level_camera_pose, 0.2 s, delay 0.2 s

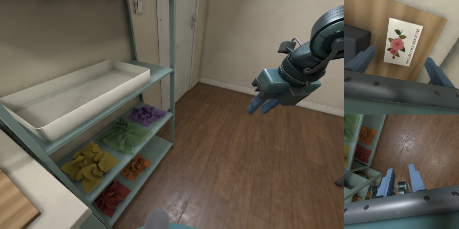R 237 237 320, -9 94 33, 99 6 9, 30. L -714 292 165, -1 100 -2, -89 0 46, 104. Base. Camera 1236, 0 63 78, 100 0 0
R559559330491594533599506509030 L322573291499600498411500546104 B500500500

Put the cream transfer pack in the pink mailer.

L322588291499600498411500546101
